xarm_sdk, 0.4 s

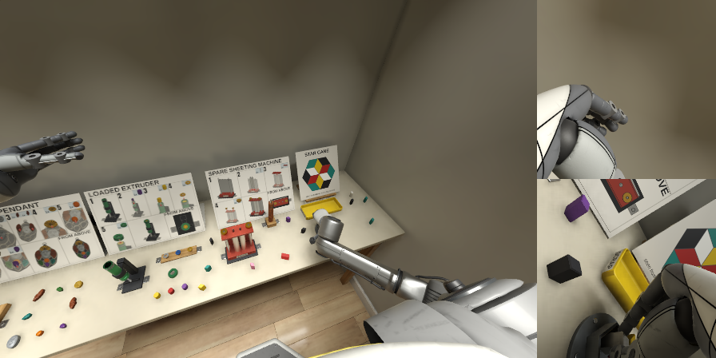R 526 -431 43, 2 -44 -90, 100 -2 4, 4, tips 16 35 134, 18 63 135, 7 48 68, -11 46 61. L 598 289 586, 44 -90 -1, -89 -44 12, 104, tips 9 10 133, 25 -112 135, 7 -113 135, -11 -113 131. Base. Camera 134 -25 800, 71 -23 -67, -30 -95 0
right.set_servo_cartesian([525.6, -431.2, 42.9, 177.7, 26.3, 87.9])
right.set_gripper_position(32)
right.move_thumb(16.1, 35.5, 133.5)
right.move_index(17.6, 63.4, 135.1)
right.move_middle(6.6, 47.7, 68.1)
right.move_ring(-11.0, 45.7, 60.7)
left.set_servo_cartesian([598.0, 288.5, 586.2, 93.7, -83.0, 22.4])
left.set_gripper_position(850)
left.move_thumb(8.8, 9.9, 133.1)
left.move_index(24.9, -112.5, 134.8)
left.move_middle(6.5, -112.5, 135.3)
left.move_ring(-11.4, -113.2, 131.3)
base.move(0.0, 0.0, 0.0)

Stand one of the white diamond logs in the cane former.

right.set_servo_cartesian([525.6, -430.6, 45.2, 177.7, 26.3, 87.9])
right.set_gripper_position(58)
right.move_thumb(16.2, 34.7, 133.4)
right.move_index(16.7, 67.4, 135.1)
right.move_middle(6.6, 48.7, 71.1)
right.move_ring(-11.0, 44.7, 64.7)
left.set_servo_cartesian([598.0, 288.4, 586.3, 93.7, -83.0, 22.3])
